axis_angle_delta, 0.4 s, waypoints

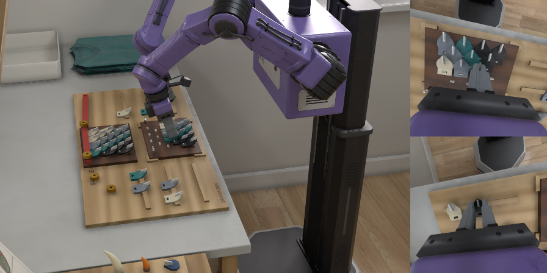R 383 -241 37, -30 0 -96, 1 100 0, 19. L 421 18 48, -28 0 -96, 2 100 0, 2. Base. Camera 707 1709 1044, -19 -84 -51, -98 22 0

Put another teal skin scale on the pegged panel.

right position: 0.0 0.0 -0.1; rotation: 0.27 -0.67 0.69 0.5; gripper: 0.0
left position: -0.1 0.0 -0.2; rotation: -0.19 0.98 0.01 0.5; gripper: 1.6
base: 0.0 0.0 0.0
